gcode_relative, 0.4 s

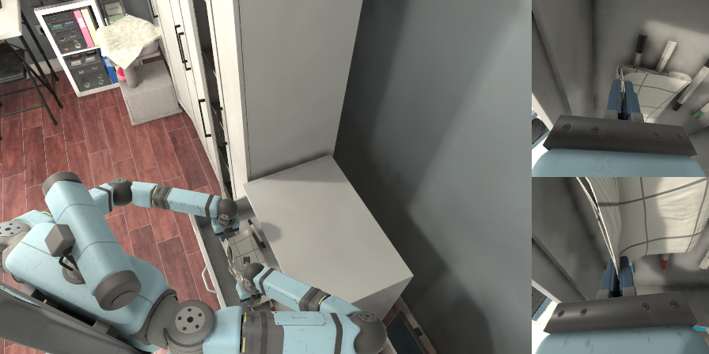R 298 -298 818, -13 12 -98, 71 -68 -17, 4. L 484 -106 818, -12 13 -98, 70 -69 -18, 4. Camera -128 -565 2162, 55 25 -79, 40 -92 -1

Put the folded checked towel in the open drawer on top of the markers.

T1 G91 G1 X-14.5 Y14.7 Z-29.0 A3.8 B3.7 C0.1 S0.0
T2 G91 G1 X-15.4 Y14.9 Z-29.2 A3.7 B3.9 C0.1 S0.0
